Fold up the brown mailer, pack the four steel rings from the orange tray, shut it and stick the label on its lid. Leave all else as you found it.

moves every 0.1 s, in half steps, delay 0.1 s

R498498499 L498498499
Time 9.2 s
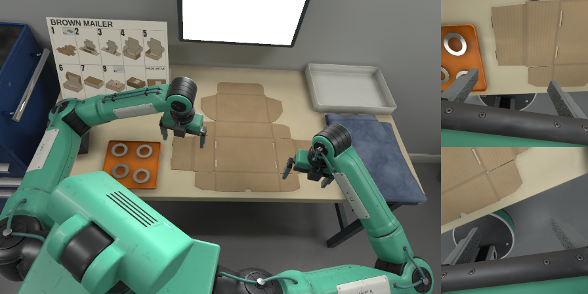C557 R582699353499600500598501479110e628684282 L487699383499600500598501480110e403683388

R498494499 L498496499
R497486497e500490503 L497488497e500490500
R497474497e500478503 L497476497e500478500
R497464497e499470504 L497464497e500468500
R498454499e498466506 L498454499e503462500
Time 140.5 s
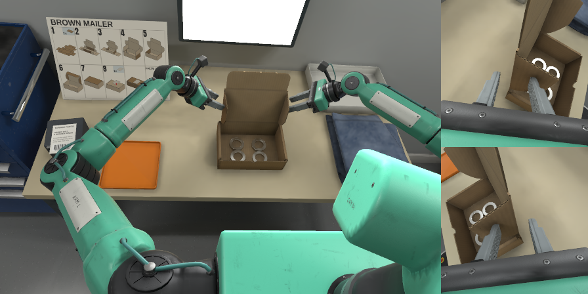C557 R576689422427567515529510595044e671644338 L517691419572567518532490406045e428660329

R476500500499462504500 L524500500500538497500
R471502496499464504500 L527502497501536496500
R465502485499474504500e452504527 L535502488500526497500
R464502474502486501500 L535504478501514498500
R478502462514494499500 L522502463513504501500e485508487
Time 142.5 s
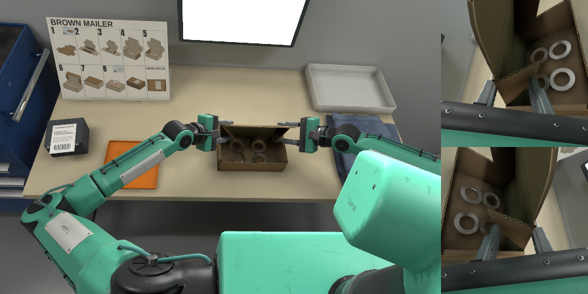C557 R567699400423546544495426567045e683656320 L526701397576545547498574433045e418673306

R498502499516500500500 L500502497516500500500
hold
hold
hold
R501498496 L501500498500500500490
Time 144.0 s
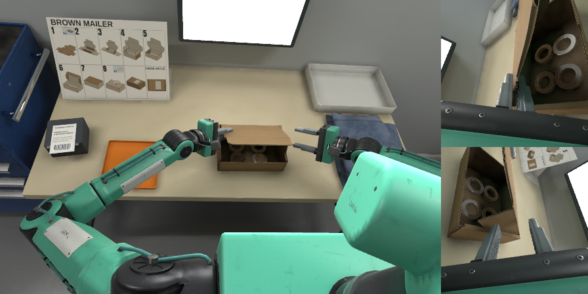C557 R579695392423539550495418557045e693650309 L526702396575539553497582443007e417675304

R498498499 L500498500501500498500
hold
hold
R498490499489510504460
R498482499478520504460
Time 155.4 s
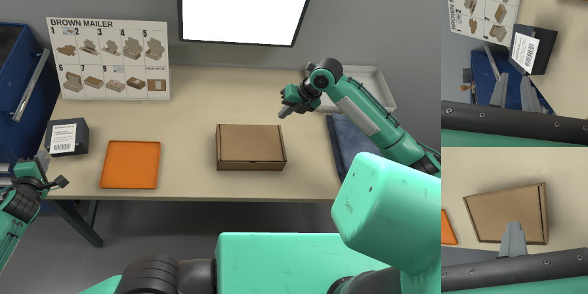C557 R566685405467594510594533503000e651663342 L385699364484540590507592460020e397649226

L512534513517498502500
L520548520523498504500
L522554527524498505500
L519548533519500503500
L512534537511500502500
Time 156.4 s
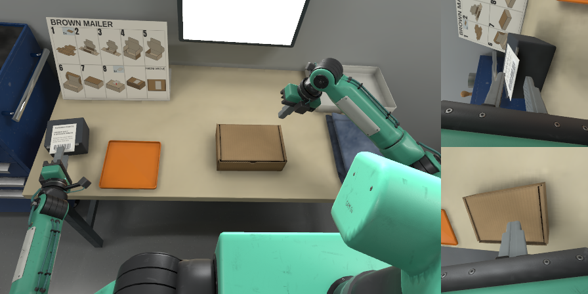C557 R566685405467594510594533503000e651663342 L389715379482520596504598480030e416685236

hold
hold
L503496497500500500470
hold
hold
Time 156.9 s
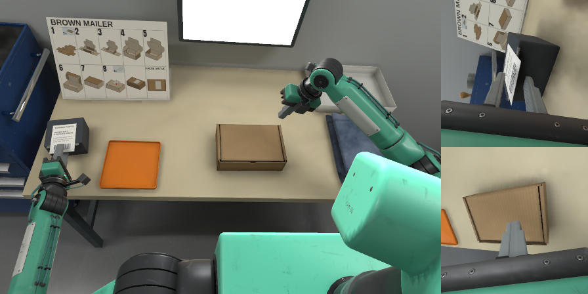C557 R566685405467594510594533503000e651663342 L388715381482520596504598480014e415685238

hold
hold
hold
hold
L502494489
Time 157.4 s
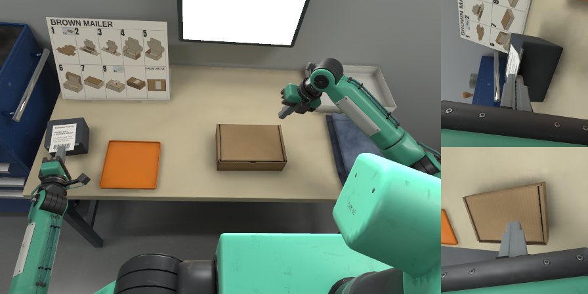C557 R566685405467594510594533503000e651663342 L388714381482519597503598482000e416686238

L503474479
L511454472
L521442473
L544446486
L573458495499502502500
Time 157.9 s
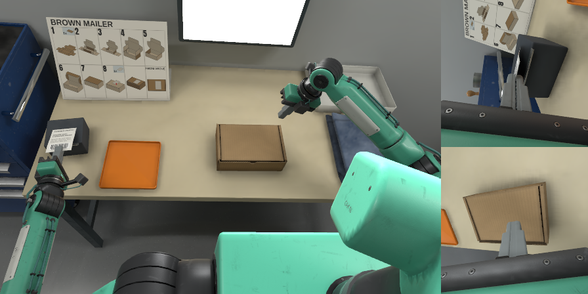C557 R565685405467594510594533503000e651663342 L390707377482520596504598480000e413680233

L594468499
L601472500500504500500
L601476500
L601480500500504500500e533536508
L601484500
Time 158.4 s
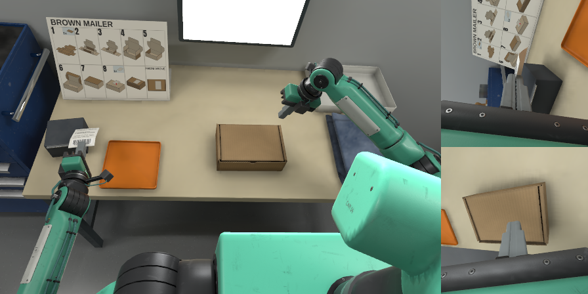C557 R566685405467594510594533503000e651663342 L415698377484521596503598479000e419686231

L601486500500504500500
L603488500500504500500
L602490499500504500500
L602494499500504500500
L602496502500504500500
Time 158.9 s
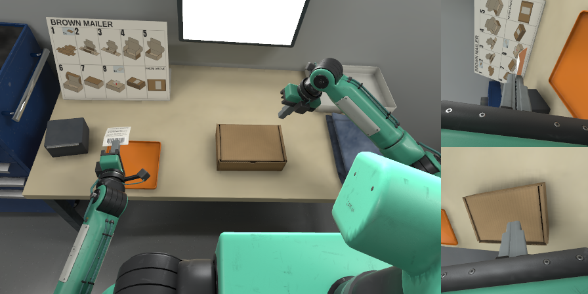C557 R566685405467594509594533503000e651663342 L439696377486521597503598479000e428695234

L601498503498504499500
L601500503
L600500505500504500500
L601500506500504500500
L600500507500504500500
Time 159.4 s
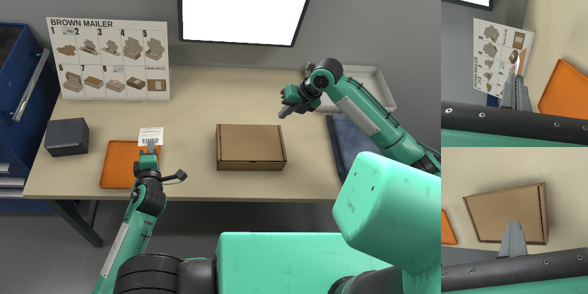C557 R566685405467594510594533503000e651663342 L465696379489522597502598478000e443706240

L600500507500504500500
L600502507500504500500
L600504507
L598502509500504500500
L598504509
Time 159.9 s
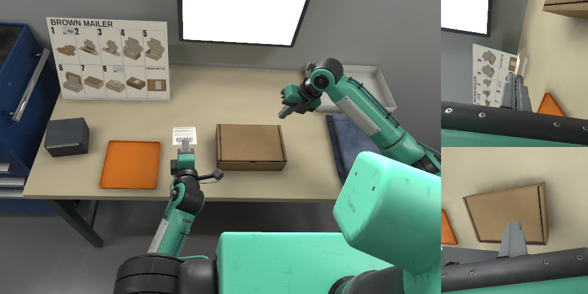C557 R566685405467594510594533503000e651663342 L492696381491522597502597478000e464714246

L598504509498504499500
L600506507498504499500e584510520
L598504506500504500500e583506517
L597504505500504500500
L592506504
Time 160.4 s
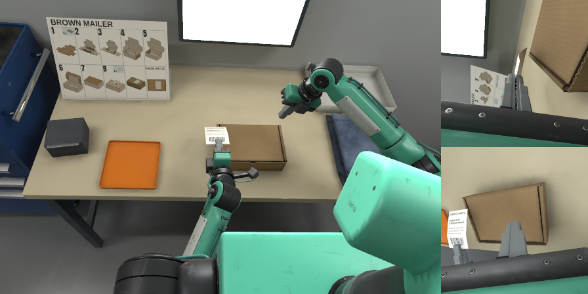C557 R566685405467594510594533503000e651663342 L518698384494523597501597477000e485718251

L585510503500504500500
L581512502
L578514502498502499500
L575522502498502499500e533496520
L567530503500504500500e508500528
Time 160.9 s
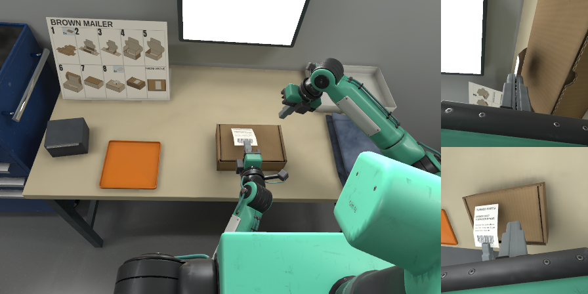C557 R566685405467594510594533503000e651663342 L541701385496524597500597476000e503717253

L544538501e500500518
L517542499e500500503
L503530497e497500497
L497514497e497502500
Le499500504
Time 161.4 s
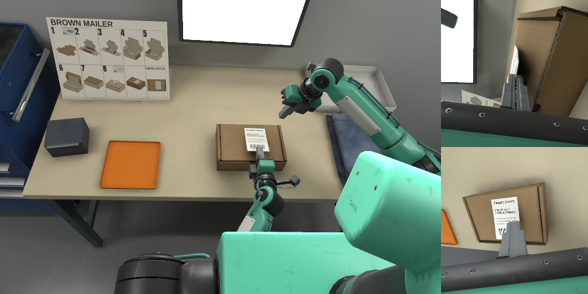C557 R566685405467594510594533503000e651663342 L551710386498524597500597476000e504717256

hold
hold
hold
hold
L496498499
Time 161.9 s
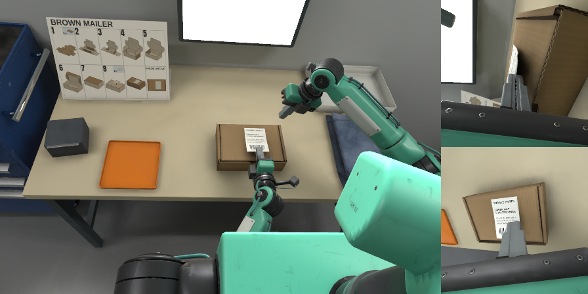C557 R566685405467594510594533503000e651663342 L551711386498524597500597476000e504717256

hold
L496498499
hold
hold
R467524501495500493500 L501494496500496500500
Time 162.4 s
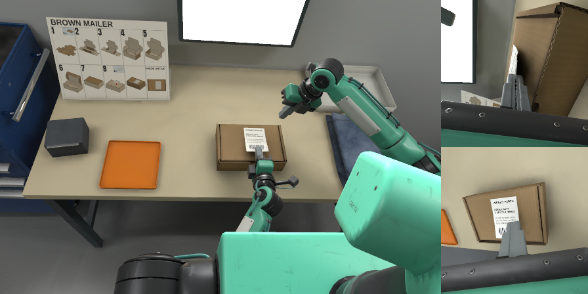C557 R566685405467594510594533503000e651663342 L550711386498524597500597476000e503717256

R435550504489498485500 L505492494500494500500
R420562507487496481500 L505498494498494499500e512498505
R425556506487498481500 L505504494498494499500e501500508
R453536502
R483510498498500496500
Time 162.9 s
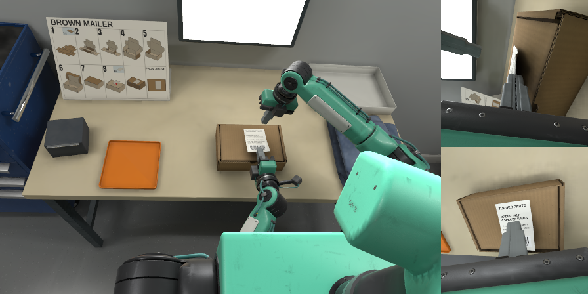C557 R552697407478598500598522502000e634664348 L552710385494524597501597476000e505716256

hold
hold
hold
hold
R498498499
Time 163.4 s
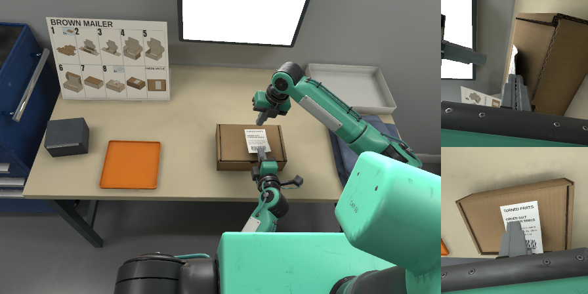C557 R550698407480598499598520502000e631664348 L552711385493524597501597476000e505716256

R496498499 L498500499
hold
hold
hold
R503518497 L498498499500500500514
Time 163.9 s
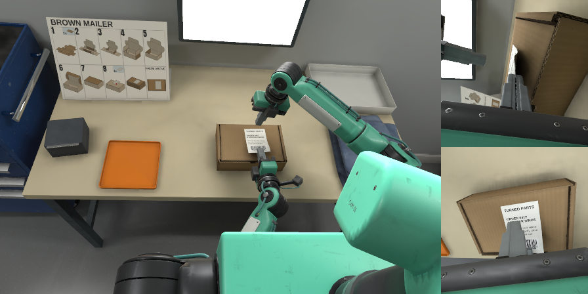C557 R549699407480598499598520502000e631664349 L552711385493524597501597476000e505716256

R504538498500498500500 L498498499500500500507
R504550498
R500546497e501514493
R498536496
R500526497
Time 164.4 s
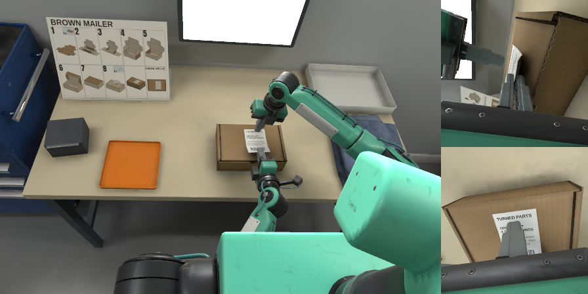C557 R550709407480598499598520503000e631667347 L552711385493524597501597476004e505716256

R498520499
R498514499
R498508499
hold
hold
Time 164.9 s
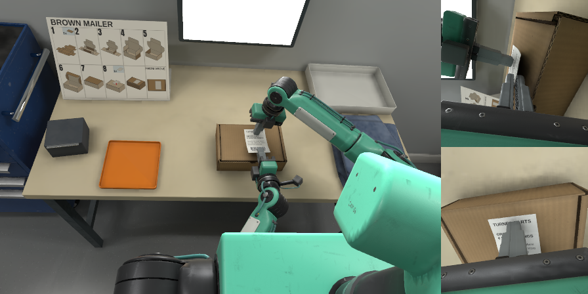C557 R550713407480598499598520503000e631669346 L552711385493524597501597476004e505716256

R500502497 L498498499
hold
hold
L500498497
hold
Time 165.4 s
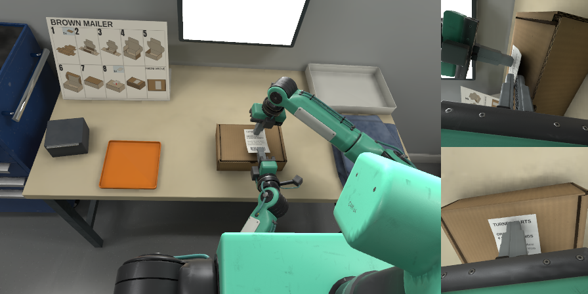C557 R550713407480598500598520503000e631669346 L552711385493524597501597476004e505716256

hold
L500498497
L500498497503500500508
R500506497
R500510497 L500498494500500500500
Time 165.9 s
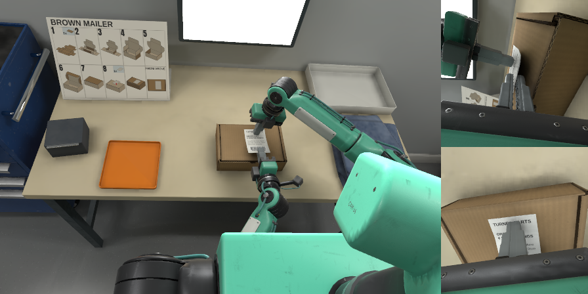C557 R550713407480598500598520503000e631669346 L552711385493523597501597477012e505716256

L501492477
L500486457
L491478444500506500500
L476470442501516498500
L453466451500524500500
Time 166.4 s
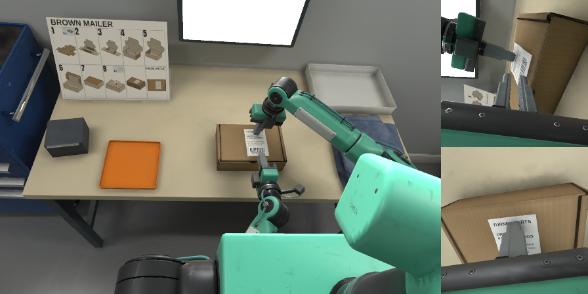C557 R550713407480598500598520503000e631669346 L551707376496524597501597476012e503716250

R500506497 L434462463499530502500
R500494494 L421460481493532505500e334498538
R499480489 L413460493488534505500
R499478467 L411460499483532507500
R501486448 L411462499479530508500
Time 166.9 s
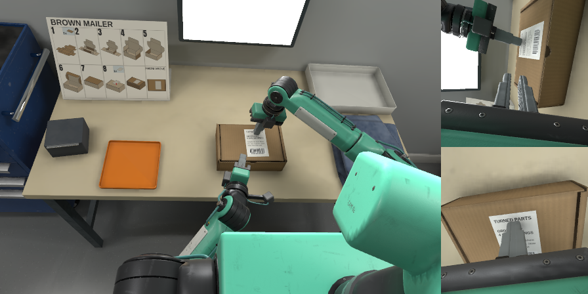C557 R550710404480598499598520503000e632669345 L530697370525532591490595469012e458714256

R504504450 L412464500476530509500
R502516470 L410466506475528510500
R501522487 L407470512473526513500e350388571
R501518496 L410472515470524513500
R501510498 L424476514474518512500
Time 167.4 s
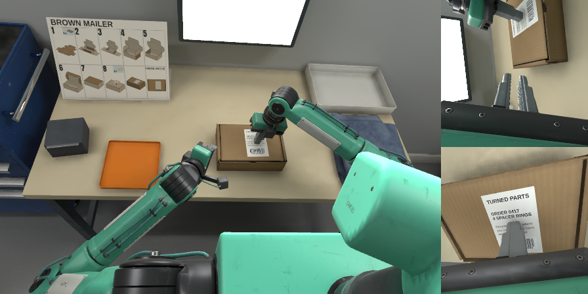C557 R550713397480598499598520503000e635672342 L508689371540553575473585455012e423694272

L440482511479512508500
L468490506488508505500
L489496504
L500500500499500502500
hold
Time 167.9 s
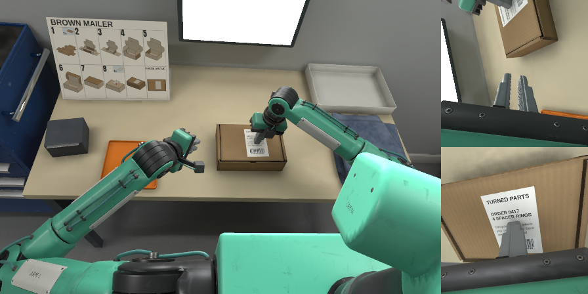C557 R550713397480598500598520503000e635672342 L498686373543564564464577447012e407676279

hold
hold
hold
L504498498
L506500500
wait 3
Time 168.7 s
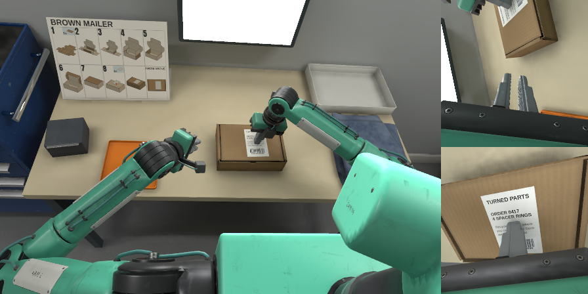C557 R550713397480598500598520503000e635672342 L498687373542564564464577447012e408677279

hold
R503506497
R501492496
R502480489
R501478466
R502486446 L503496497
R501504450
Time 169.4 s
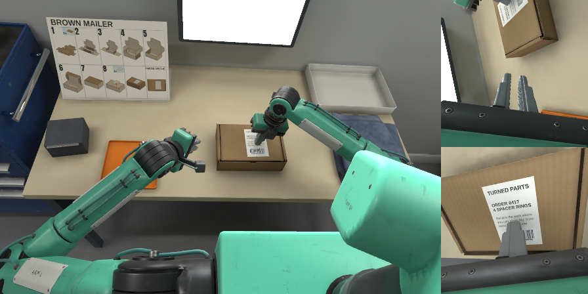C557 R550710393480598499598520502000e637672342 L498687373543564564464577447012e408677279

R502516470
R501522487e505506494
R501520496
R501510498
hold
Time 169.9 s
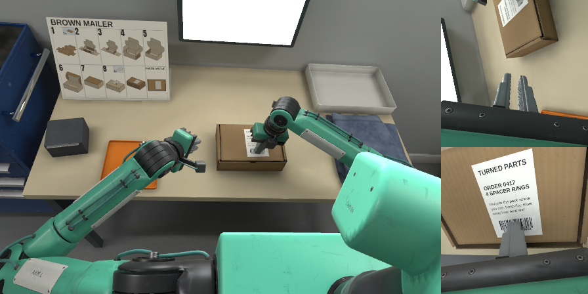C557 R550714388480598500598520503000e640675339 L498687373542564564464577447012e408677279

hold
R501508498
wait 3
R501506498
R501496498
R501484498
R501464498
R501452498
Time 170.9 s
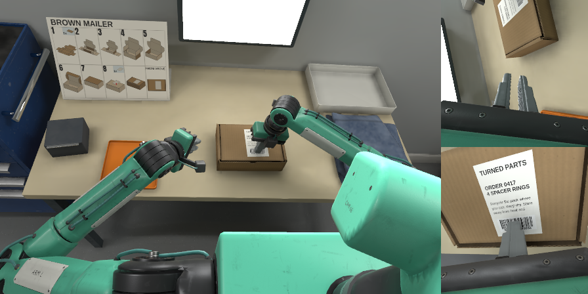C557 R550712388480598499598520503000e639674340 L498687373543564564464577447012e408677279

R501464498
hold
hold
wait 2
R503498497
R505498497
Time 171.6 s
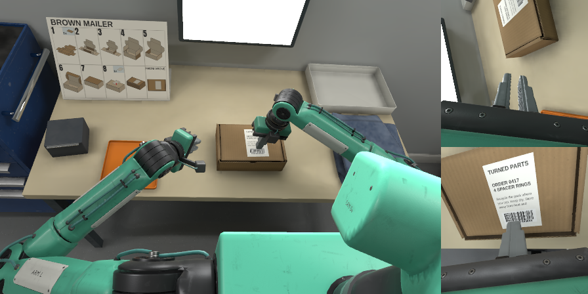C557 R550706388480598499598520503000e639672341 L498687373542564564464577447012e408677279

hold
hold
hold
R518478495502500501540 L501498498500500500540
R538454493502500501540 L501498498500500500540
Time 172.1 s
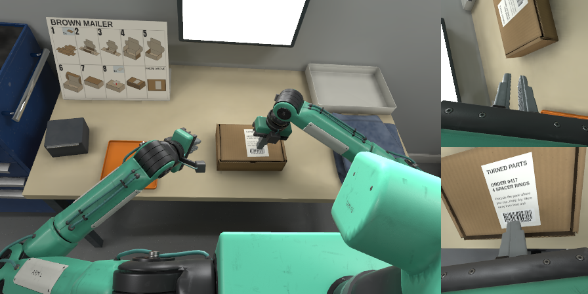C557 R550706388480598499598520503000e640672341 L498687373543564564464577447012e408677279

R560440492500500500540 L503498497500500500540
R576440489500500500540
R587444488500500500520
R591450490
R594458489
